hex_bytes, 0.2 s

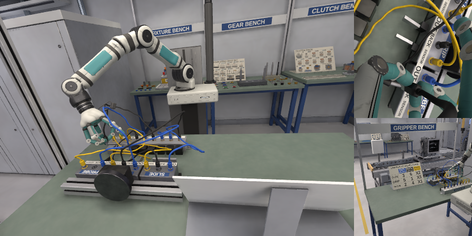R -330 331 573, 41 87 -27, -56 1 -83, 9, tips 0 -12 132, 89 -29 145, 7 10 132, -5 13 133, -89 -29 145. Base. Camera 473, -4 41 91, 99 11 0

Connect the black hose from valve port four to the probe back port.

80A8F58E48018347F6FFF8008117EB8008008007F57F07F580D7FA7F9800800800800800800
